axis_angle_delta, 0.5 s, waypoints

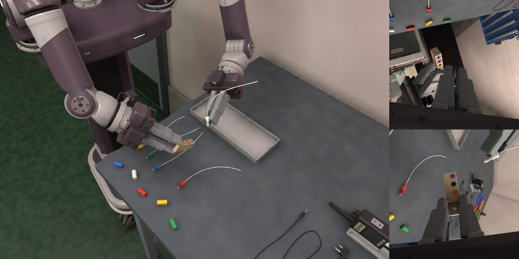R 537 -44 149, 55 64 -53, 8 59 80, 19. L 529 72 160, 52 -79 -33, 82 35 45, 8. Camera 930 -256 720, -53 37 -76, 56 83 1

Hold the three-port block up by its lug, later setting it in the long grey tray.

right position: -2.1 2.1 2.6; rotation: -0.53 -0.71 0.47 13.3; gripper: 0.0
left position: -3.5 0.1 2.5; rotation: -0.54 0.70 0.47 60.7; gripper: 0.0
